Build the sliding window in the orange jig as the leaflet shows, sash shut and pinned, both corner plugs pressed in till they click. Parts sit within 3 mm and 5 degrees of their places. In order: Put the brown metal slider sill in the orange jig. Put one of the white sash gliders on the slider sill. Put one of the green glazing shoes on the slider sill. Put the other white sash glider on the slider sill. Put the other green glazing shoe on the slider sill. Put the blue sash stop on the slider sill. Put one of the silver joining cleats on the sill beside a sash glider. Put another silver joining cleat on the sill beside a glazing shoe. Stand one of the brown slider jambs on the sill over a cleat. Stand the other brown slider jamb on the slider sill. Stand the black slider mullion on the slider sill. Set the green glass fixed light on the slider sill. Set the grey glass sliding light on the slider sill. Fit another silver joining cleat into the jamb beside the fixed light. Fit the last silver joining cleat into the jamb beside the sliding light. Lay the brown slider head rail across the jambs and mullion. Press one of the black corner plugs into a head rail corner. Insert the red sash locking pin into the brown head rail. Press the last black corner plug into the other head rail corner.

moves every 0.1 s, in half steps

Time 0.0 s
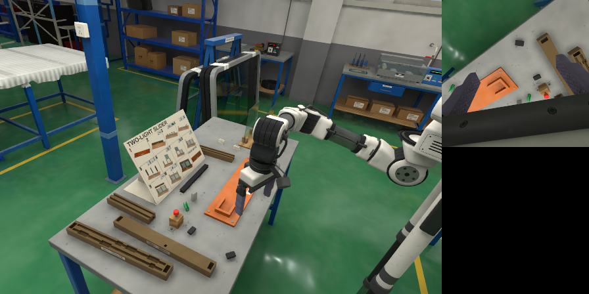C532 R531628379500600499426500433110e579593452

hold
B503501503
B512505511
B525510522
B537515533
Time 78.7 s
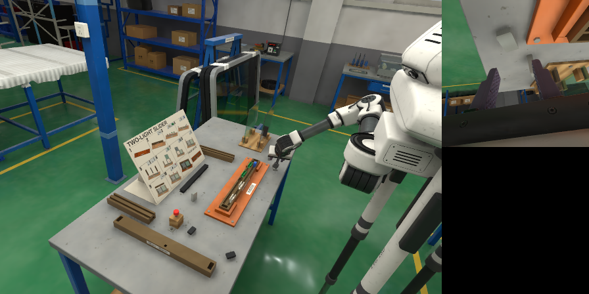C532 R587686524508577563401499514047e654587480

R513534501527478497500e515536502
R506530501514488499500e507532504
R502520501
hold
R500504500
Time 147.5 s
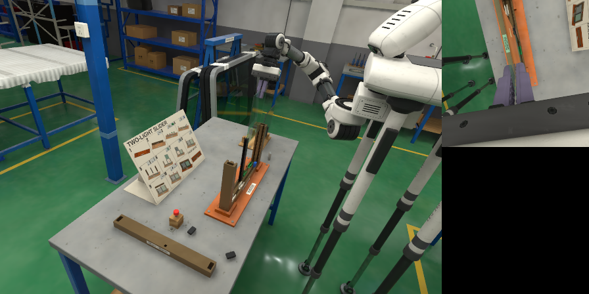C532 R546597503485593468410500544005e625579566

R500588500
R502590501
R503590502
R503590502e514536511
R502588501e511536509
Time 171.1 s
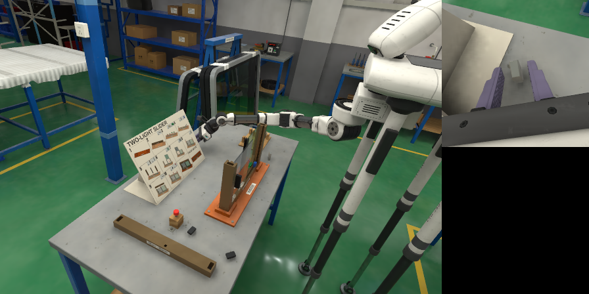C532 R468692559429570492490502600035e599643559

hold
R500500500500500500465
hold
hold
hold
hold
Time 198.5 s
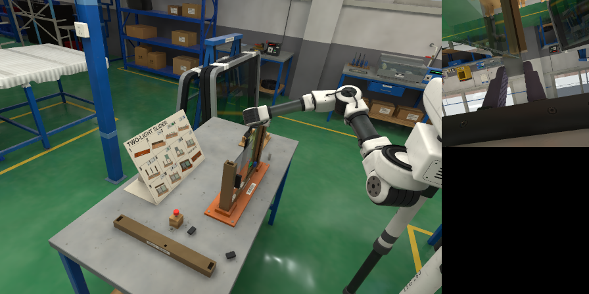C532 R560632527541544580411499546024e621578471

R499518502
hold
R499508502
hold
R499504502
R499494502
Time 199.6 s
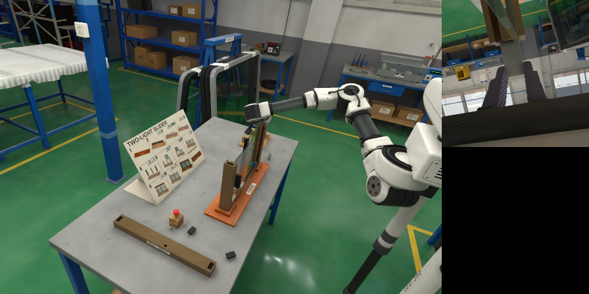C532 R560627527540543581410499545024e622576470

R499486502e501496498
R500494500
hold
hold
R499484502
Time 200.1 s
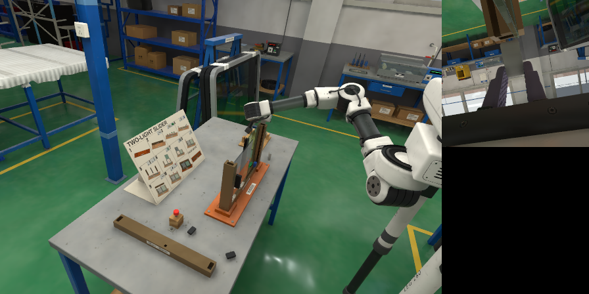C532 R560625527540543581411500545024e622575470

R500466500
R500452500
R500450500
R500462500
R500478500
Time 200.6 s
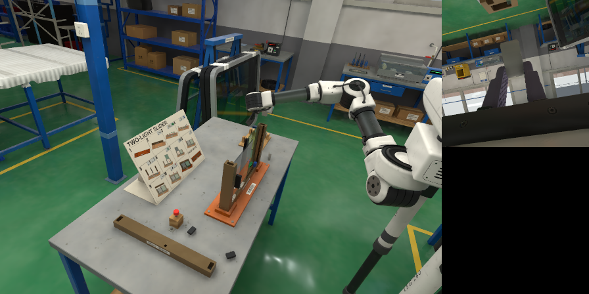C532 R560615527540543581410500545024e623570467

R500492500
hold
R500500500
hold
B501499500
B507496500
B519489500
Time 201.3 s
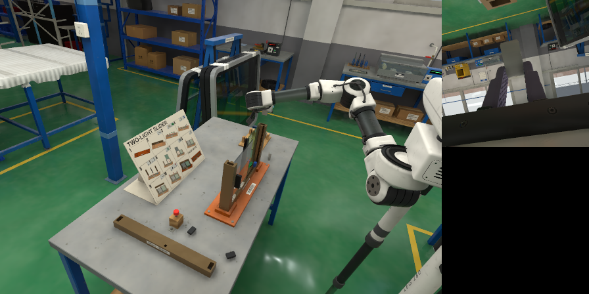C532 R559614528540543581410499545024e623570468

B532482500
B544475500
B551471500
B554469500
B552470500
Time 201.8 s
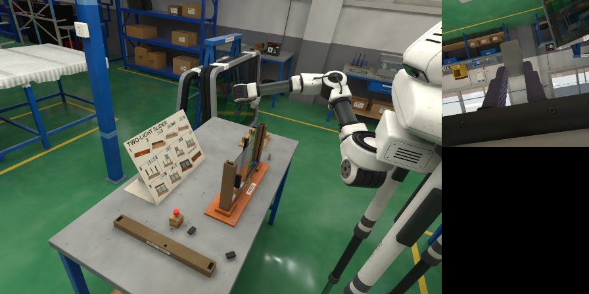C532 R546614549540543581411500545024e609570489

B546474500
B537479500
B525486500
B512493500
hold
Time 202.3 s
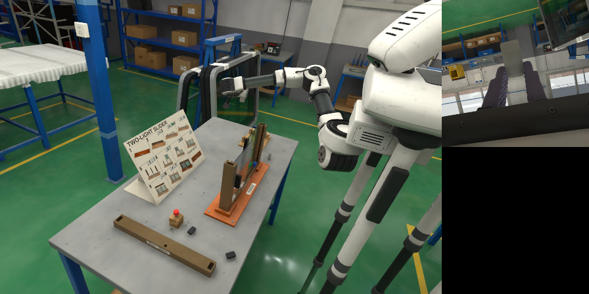C532 R535615566540543581411500545024e598570505

hold
hold
hold
hold
hold
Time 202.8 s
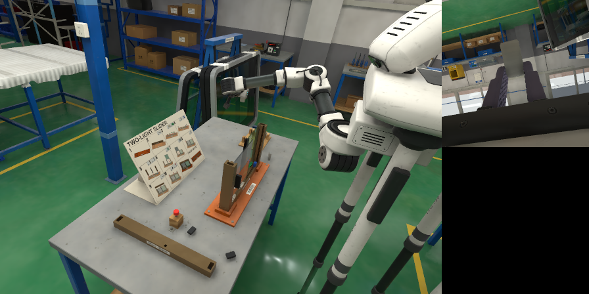C532 R535614565540543581411500545024e599570505

hold
R505498496490510506500
R511498490478522513500
R515494483469534521500
R518494478466542526500
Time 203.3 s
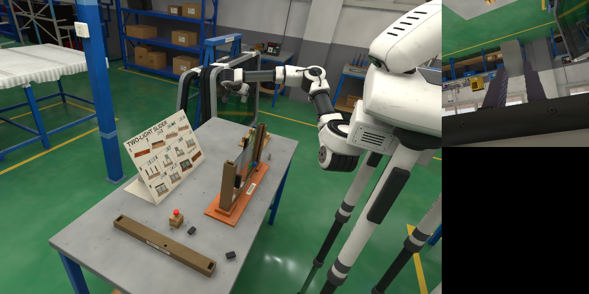C532 R537614563547560565420499559024e598571506

R517492475463546531500
R515494474465548535500
R514492473469548537500
R514490473472550539500
R513490475477550540500e524504503
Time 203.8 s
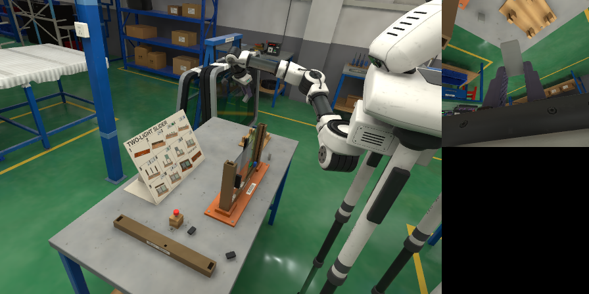C532 R541611556542588524452499588024e598575507

R512490477481552540500e534500502
R511488478487552541500
R511488478490554541500
R513490478495556539500
R513490478497560536500
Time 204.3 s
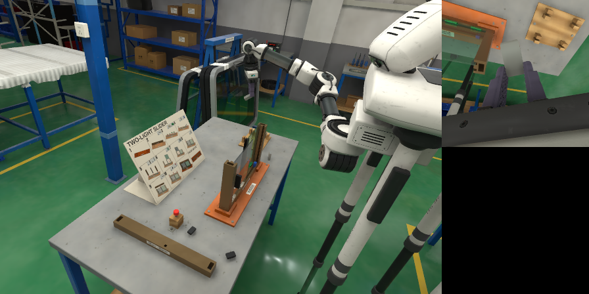C532 R544608550513599502499498600024e610576508

R518490478500562531500
R519492479503564523500
R525496478503566511500
R529500475498568499500
R529504475493568489500
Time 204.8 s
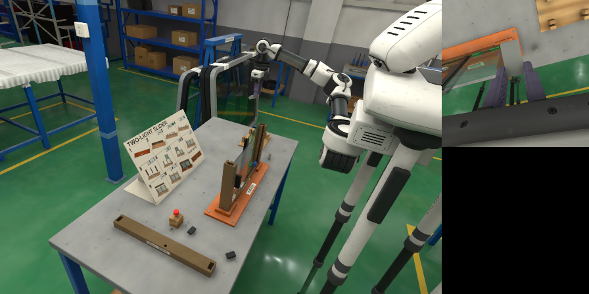C532 R550607544502600499554500584024e625575506

R529508475487566483500
R527512474482562480500
R525514473476560479500
R521514473470558480500
R518514473465558481500e485506505
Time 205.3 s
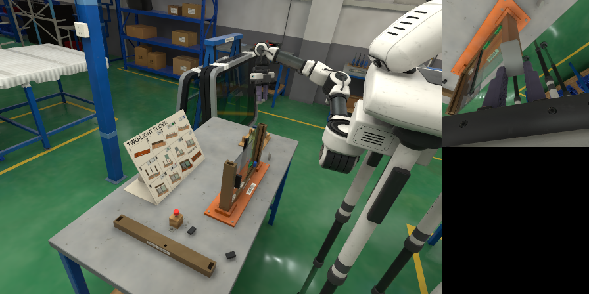C532 R556610538513597478588500548024e623574505

R515516474458554484500e486498501
R511512481467542490500e489492498
R505504491482520494500e495494497
hold
hold
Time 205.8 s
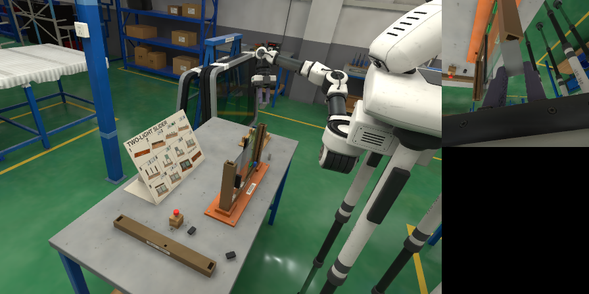C532 R558612534511588453598500521024e621573505

hold
R501504498500510500500e512510503
R499508497499524502500
R501516494495538501500
R502518492490546501500
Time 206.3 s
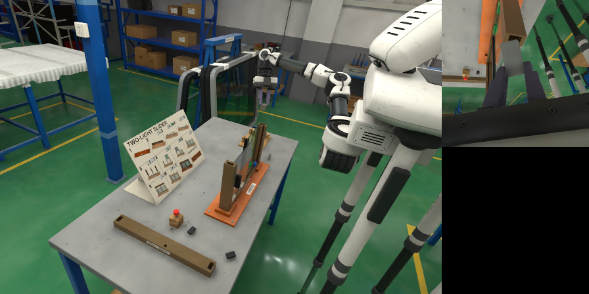C532 R558615533501587450600500503024e625575505

R503522488481550500500
R504522486470550503500
R503522483460542509500
R503518483451534515500
R503516483448526518500
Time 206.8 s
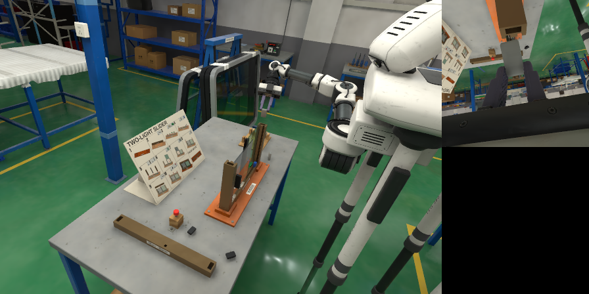C532 R559619530474566429594500466024e635584506

R505516484449518519500
R504518486460512516500
R502522492472508511500
R500520496486506508500
R501516498
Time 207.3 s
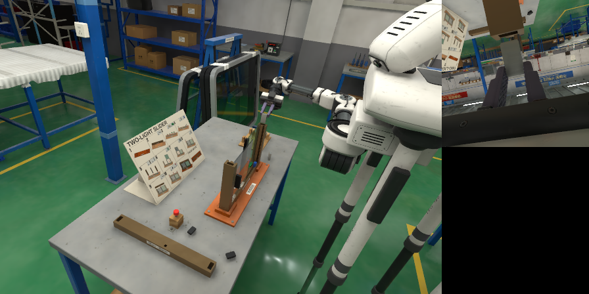C532 R559624527461542418590500457024e641598507

R500508500500500500500
R500502500
hold
hold
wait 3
R501500498
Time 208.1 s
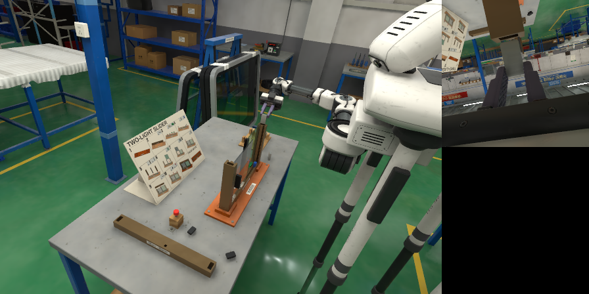C532 R559625527462542418591500458024e641598507

hold
hold
hold
R500506500
R500512500
R500518500
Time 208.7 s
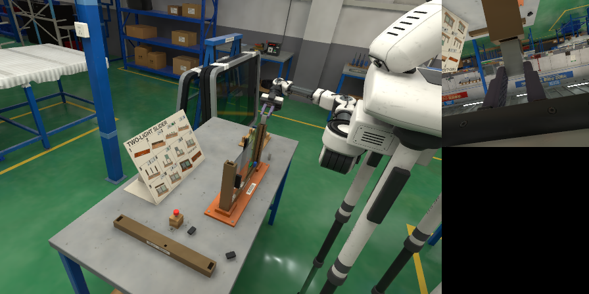C532 R560626527462542418591500458024e641599507

R500520500
R500522500
R500526500
R500526500
R500522500
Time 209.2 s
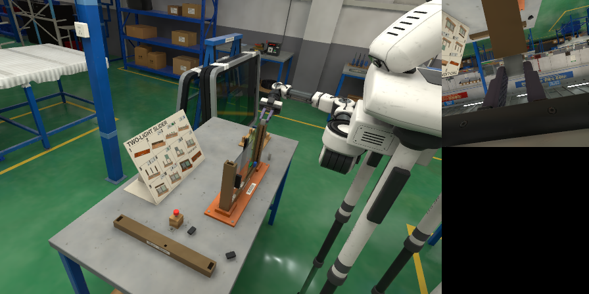C532 R560632527462542418591500458024e641602507

R500512500
hold
hold
R500502500500500500512
hold
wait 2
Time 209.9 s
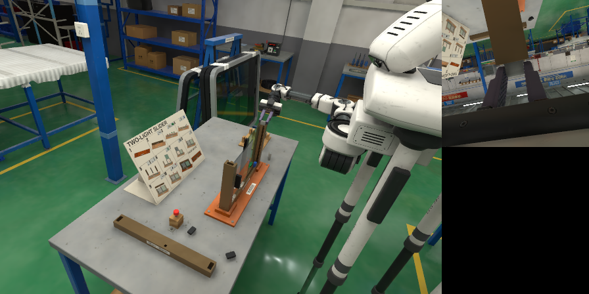C532 R560633527462542418591500458032e641603507

hold
hold
R500490500
R500472500
R511458509507498497500
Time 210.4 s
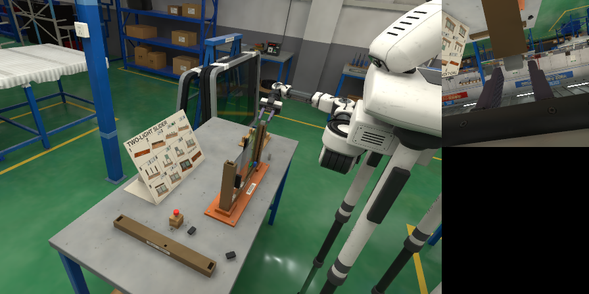C532 R560631527462542418591500458036e641602507

R534450525518496492500
R554474542531490486500
R569516552545486483500
R564562552554482479500e508460486
R554592546559482479500
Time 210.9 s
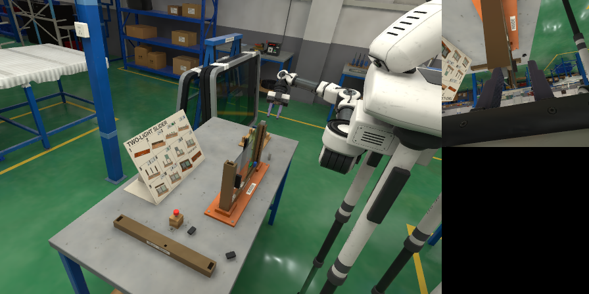C532 R574633538478573435595501468036e642591505

R540610535560482482500
R531618530559484484500
R526618527558484485500
R521614527556484489500
R518612525552484491500
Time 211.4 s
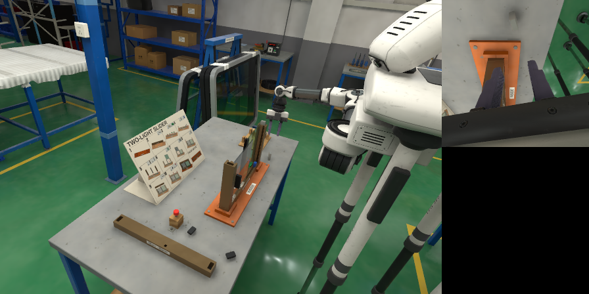C532 R581663546495597477598501482036e649589501

R515610523546486493500
R511598516538490495500
R507580509524494498500
R504556505512498500500
R502534501
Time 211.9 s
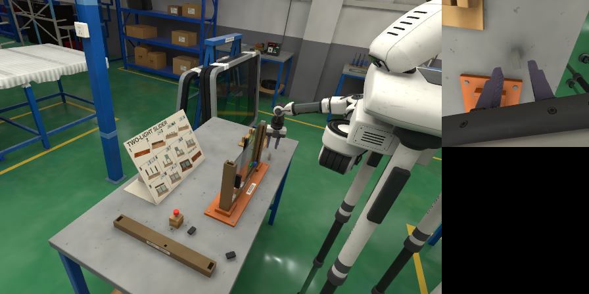C532 R583684549499600500599501489036e653593500

R499514502
R500504500
hold
hold
R500512500
R500524500501502498500
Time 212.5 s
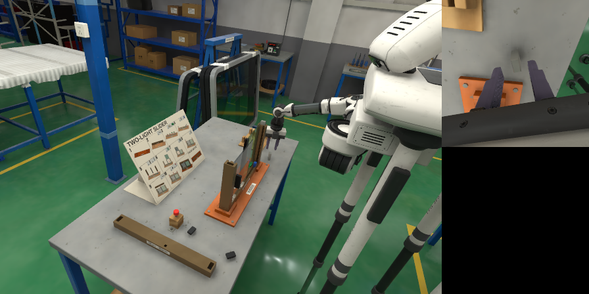C532 R583685549499600500599501488036e652594500

R498534499
R498536499
R501534498
R500528500
R500516500
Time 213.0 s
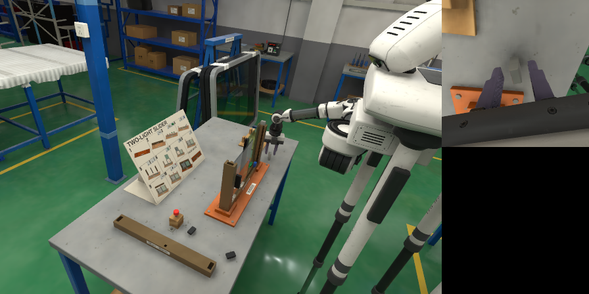C532 R583693549499600500599501487036e651599502

R500506500
hold
R500500500500500500464
hold
hold
hold
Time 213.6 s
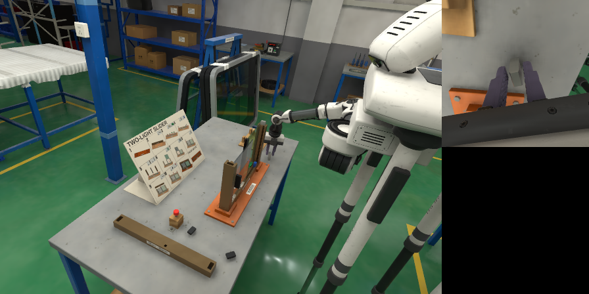C532 R583695549499600500599501487016e651599502

hold
hold
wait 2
R500480500
R501462494500498500500
R507444469500492500500
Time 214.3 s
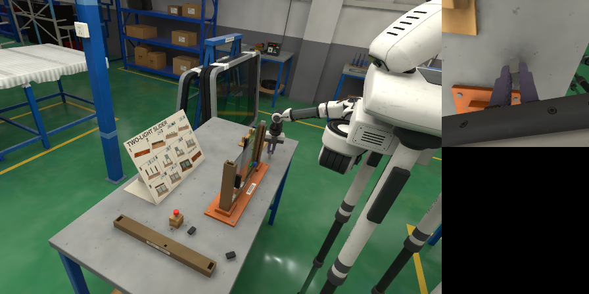C532 R583691549499600500599501488012e652597501

R511440439500484500500
R513442415500480500500
R512450402498476499500
R501452396497474501500e537466457
R487452397497472501500e537494466
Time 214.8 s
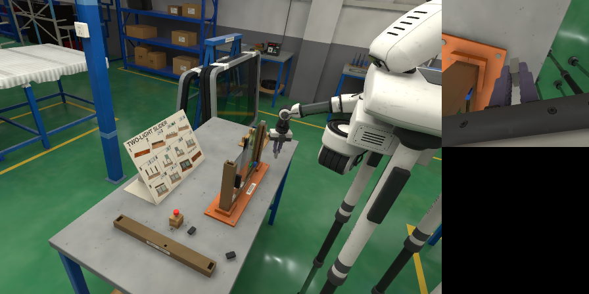C532 R585677528500600501600500506012e661585491

R471450399498472499500e524498479
R461448405498472499500e504492493
R452448409500474500500e497504505
R448448411499474502500e487508513
R445448412499474502500
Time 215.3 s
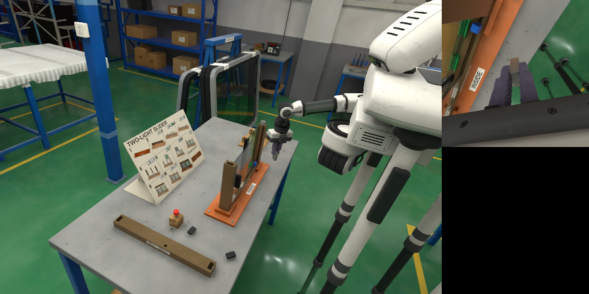C532 R576664503499600501596500529012e663585489

R445448412498474499500
R444448411498474499500e454496535
R444448411497474501500e449512542
R445448412497474501500e439500540
R444448413499474502500e424476534
